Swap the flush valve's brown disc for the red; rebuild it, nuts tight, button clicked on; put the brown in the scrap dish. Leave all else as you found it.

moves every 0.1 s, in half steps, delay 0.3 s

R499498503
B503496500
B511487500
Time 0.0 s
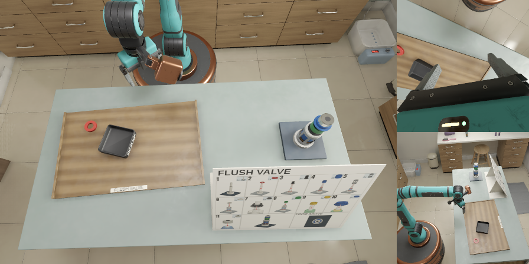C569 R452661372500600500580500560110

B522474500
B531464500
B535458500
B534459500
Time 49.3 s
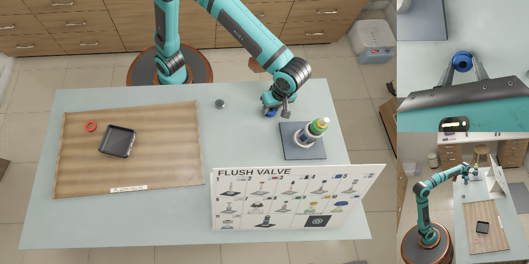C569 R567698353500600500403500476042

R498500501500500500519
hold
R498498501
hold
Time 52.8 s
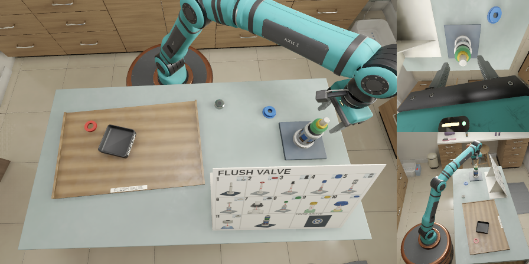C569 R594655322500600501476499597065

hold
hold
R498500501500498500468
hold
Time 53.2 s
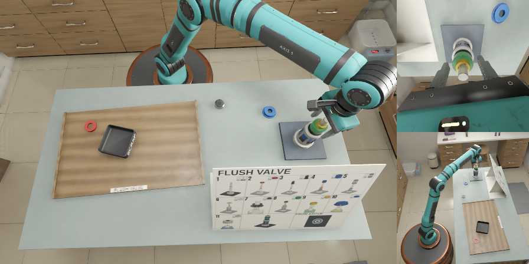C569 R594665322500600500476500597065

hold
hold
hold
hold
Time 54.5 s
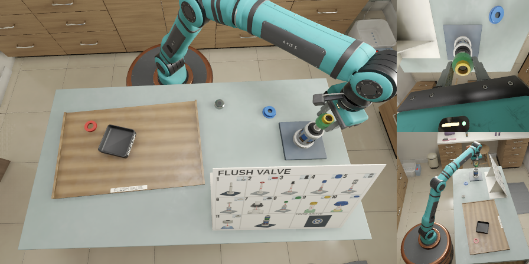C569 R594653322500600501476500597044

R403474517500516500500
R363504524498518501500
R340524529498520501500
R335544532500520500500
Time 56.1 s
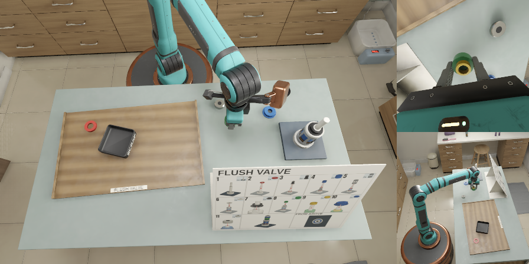C569 R523683334501600500508500600044

R495544503
R499522503
hold
hold
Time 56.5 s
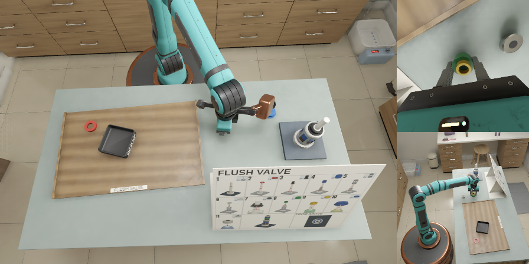C569 R519697335500600501511499599044

hold
R499498503500500500522
hold
R498498501
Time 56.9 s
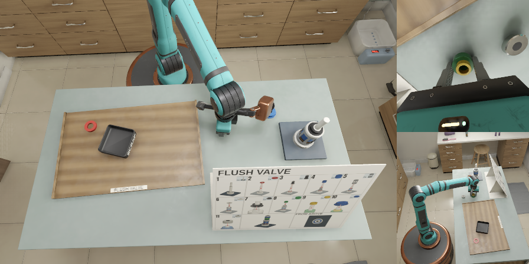C569 R519698335500600501511499599044

hold
R500494500
R501478502
R501452502
R504412502498504501500
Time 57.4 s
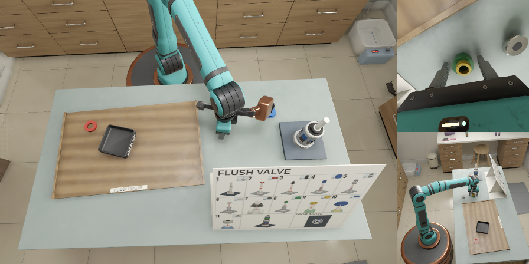C569 R519698335500600501511499599066

R512378500498508501490
R539362495500516500500
R570360488500524500500
R602372483500530500500
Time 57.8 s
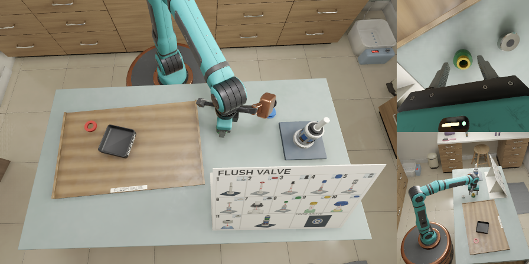C569 R520688335500600500512500599062

R621384480500534500500
R635396479500536500500
R643406477500536500500
R649414476500534500500
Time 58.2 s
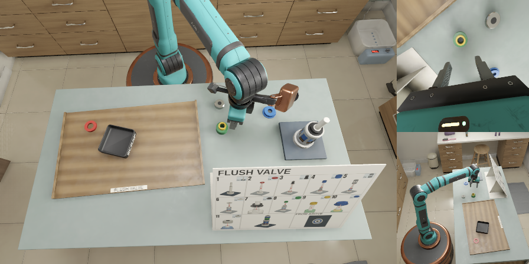C569 R532668332500600500526500597056

R653422475499534498500
R656428476499536498500
R658434475499538498500
R660442476500540500500
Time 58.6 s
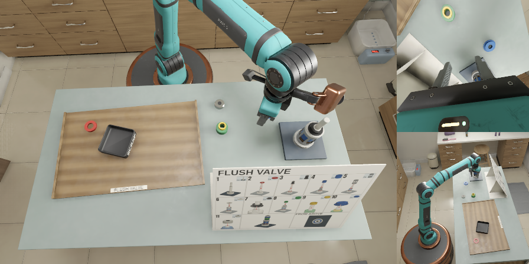C569 R554654329499600500543500590056

R658452475500540500500
R641472478500540500500
R613494483500536500500
R574518491499526498500
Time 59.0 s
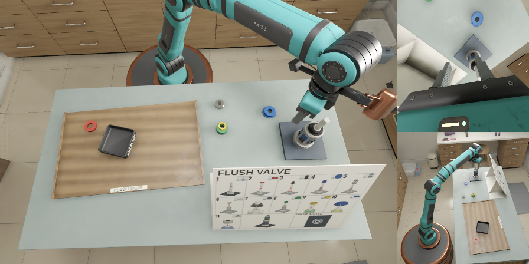C569 R578645324499600500561500579056

R537532496
R513528499
R503518501
hold
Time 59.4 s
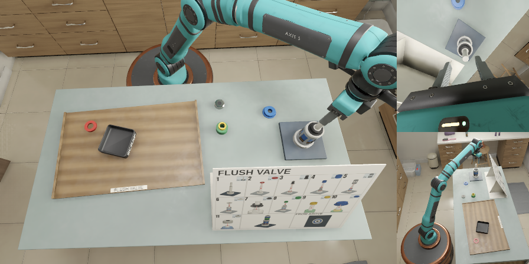C569 R593646322499600500573500569056

hold
hold
hold
hold
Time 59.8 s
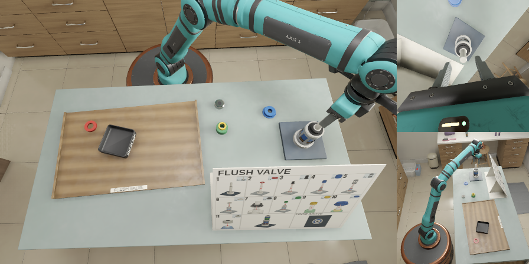C569 R594648322500600500573500568056

R498512501
R498530501
R498556501
R498576501
R497586502
R497584502
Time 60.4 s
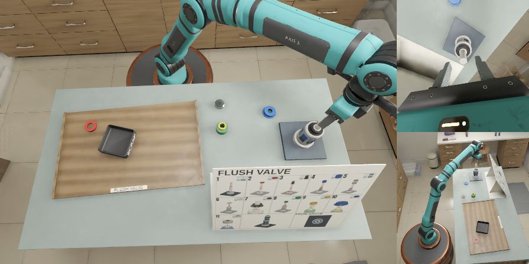C569 R594652322500600500573500568056

R497568502
R498548501
R498526501
hold
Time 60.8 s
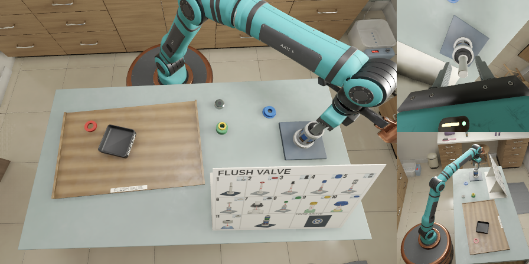C569 R594665322500600500573500568056

hold
R498498501500500500470
hold
hold
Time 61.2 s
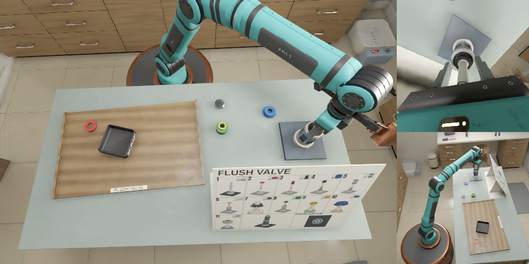C569 R594669322500600500573500568056

hold
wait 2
R498498501500454500500
R498498501500408500500
R498498501500368500500
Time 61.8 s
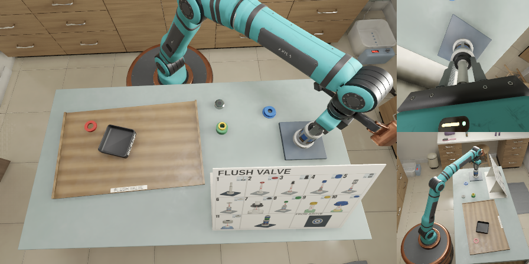C569 R594669322500600500573500568036

R498498501500354500500
R498498501502348499500
R498498501500346500500
R498498501500346500500
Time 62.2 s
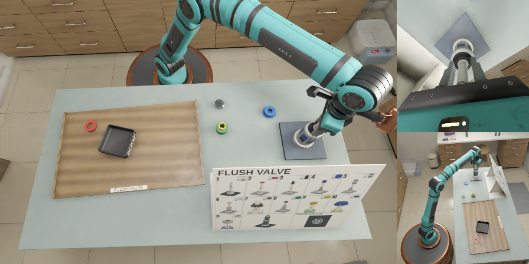C569 R594669322500600500526500597036

R498498501500346500500
R498498501500346500500
R498498501500344500500
R498498501501344502500
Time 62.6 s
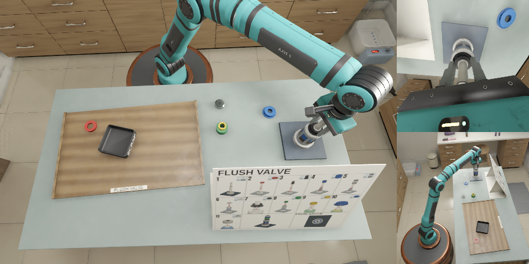C569 R594669322500600500447500585036

R498498501501344502500
R498498501501344502500
R498498501500352500500
R498498501500392500500
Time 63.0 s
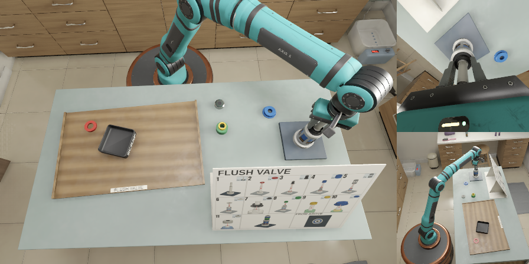C569 R594669322500600500402500518036

R498498501500436500500
hold
hold
hold
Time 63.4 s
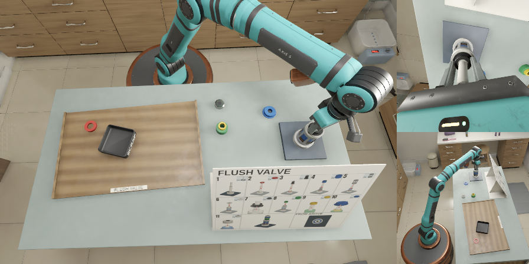C569 R594669322500600500411500454036

hold
R498498501500546500518
R498498501499592503500
R498498501499632503500
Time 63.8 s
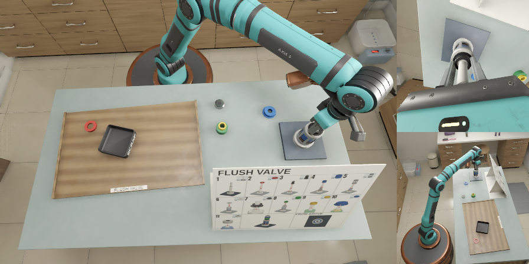C569 R594669322500600501413501451036

R498496501500648500500
R497496502500654500500
R497496502499654498500
R498498501500654500500
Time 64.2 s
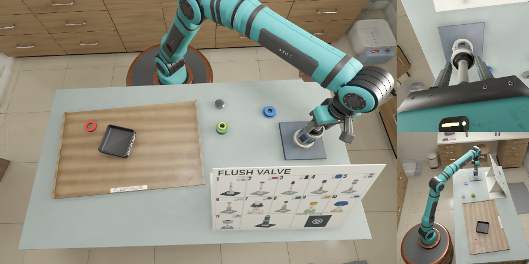C569 R594669322499600500400499504054

R498498501499654498500
R498498501499656498500
R497498499499656498500
R498496501499656498500
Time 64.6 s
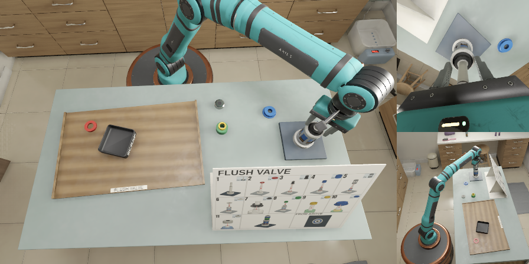C569 R594669322499600500435499576054

R498496501500654500500
R498496501498654501500
R497498502498646501500
R497498502498610501500
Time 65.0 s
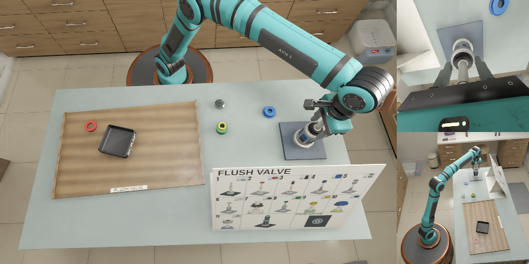C569 R594669322500600501513499599054

R497498502497556499472
R498496501499482498500
R498496501499418498500
R498496501500374500500
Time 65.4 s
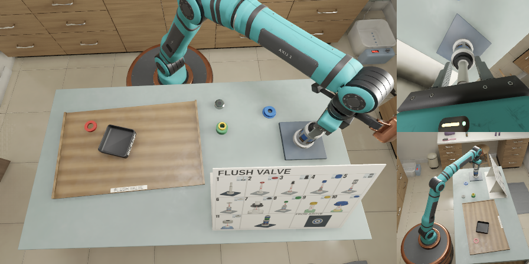C569 R594669322500600501570500571053

R498496501500354500500
R498496501500346500500
R498496501502344499500
R498496501502344499500
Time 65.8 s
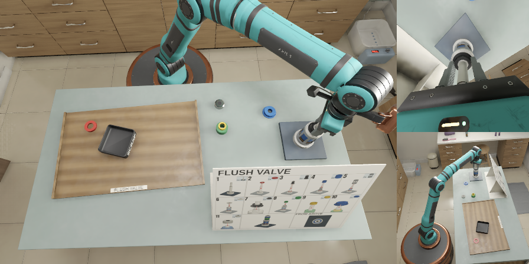C569 R594669322500600500526500596037

R498496501502346499500
R498496501502346499500
R498496501502346499500
R498496501500344500500
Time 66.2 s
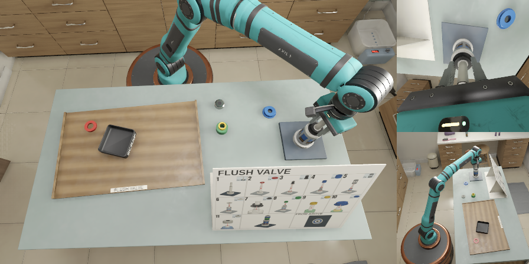C569 R594669322500600500446500584037

R498496501500344500500
R498496501500344500500
R498496501500352500500
R498496501500392500500
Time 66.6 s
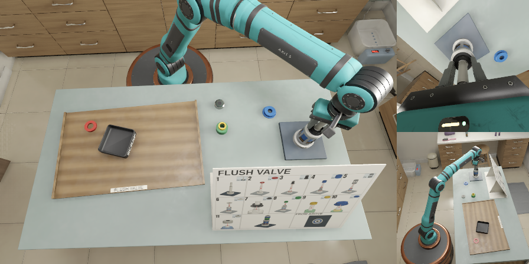C569 R594669322500600500402500518037

R498496501500436500500
hold
hold
hold
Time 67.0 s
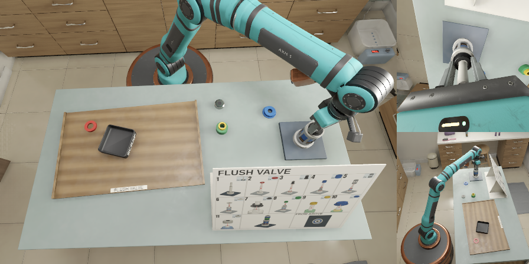C569 R594668322500600500411500454037

hold
R498496501500546500517
R498496501500592500500
R498496501500632500500
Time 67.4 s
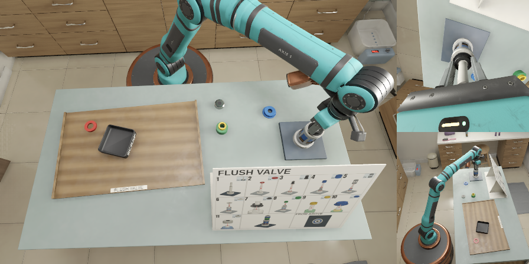C569 R594668322500600500413500451037

R498496501500648500500
R498496501500652500500
R498496501500654500500
R498498501500656500500
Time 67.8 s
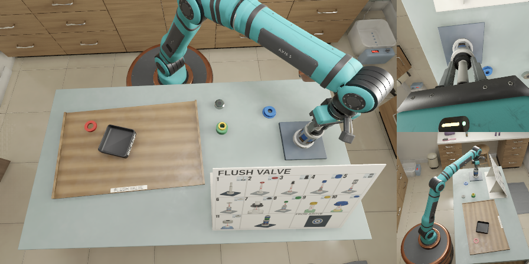C569 R594669322500600500400500504037

R498498501500656500500
R497498502500656500500
R497498502500654500500
R497498502498654501500
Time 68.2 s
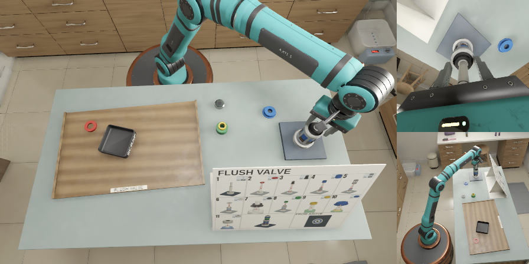C569 R594668322500600500436499577054

R498496501497654499500
R498496501497656499500
R498496501497648499500
R498498501499610498500
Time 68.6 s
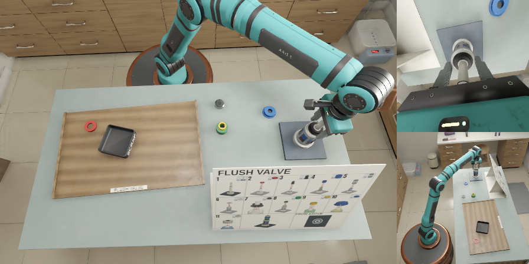C569 R594668322499600501513499599054

R498498501500556500472
R498498501500480500500
R498496501500416500500
R498496501500374500500
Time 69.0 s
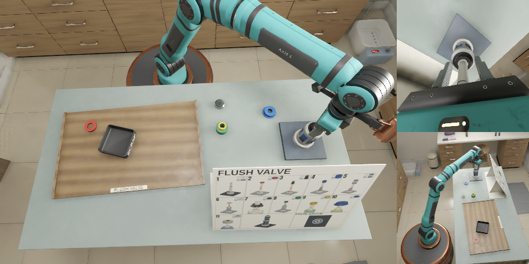C569 R594668322500600501570500571045

R498496501499354498500
R498496501499348498500
R498496501499346498500
R498496501500344500500
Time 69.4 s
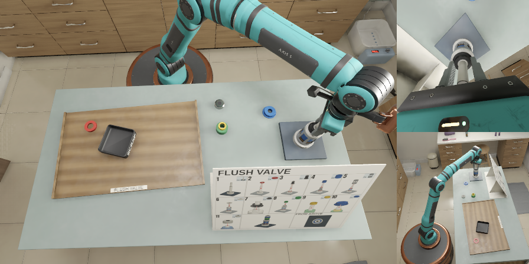C569 R594668322500600500526500596036

R497496499500344500500
R497496499500344500500
R497496499500346500500
R497496499500346500500
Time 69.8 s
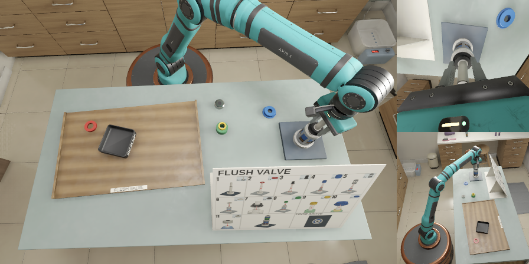C569 R594668322500600500446500584036

R498496501500346500500
R498496501500344500500
R498496501502352499500
R498496501502390499500
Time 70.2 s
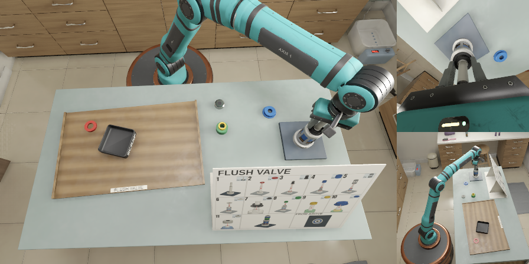C569 R594668322500600500402500518036

R497496499500436500500
hold
hold
hold
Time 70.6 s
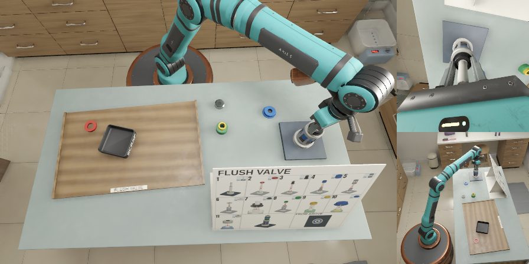C569 R594668322500600501411500454036

hold
R498496501500546500517
R498496501500592500500
R498498501500632500500
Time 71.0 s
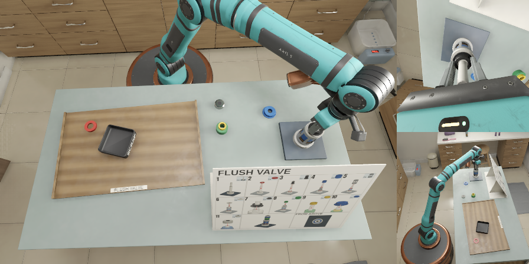C569 R594668322499600500413500451036

R498498501500648500500
R498498501499654498500
R498498501499656498500
R498498501499656498500
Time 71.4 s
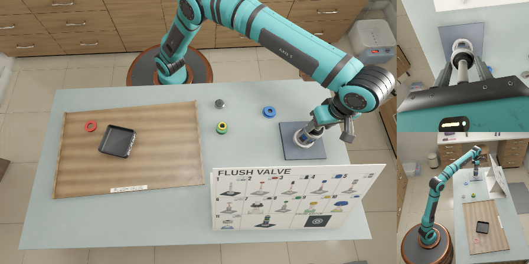C569 R594668322499600501400499504053

R498498501500656500500
R498498501500654500500
R498496501500654500500
R497496502497654499500
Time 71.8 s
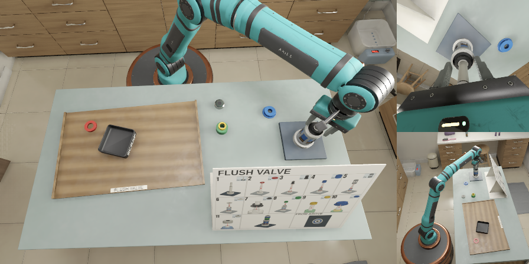C569 R594668322500600500436499577053

R497496502497654499500
R497498502497656499500
R498498501500648500500
R498498501500610500500
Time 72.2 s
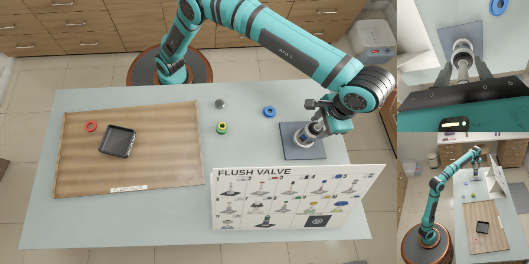C569 R594668322500600500513500599053

R498496501500556500472
R498496501497480499500
R498496501497416499500
R498496501499374498500
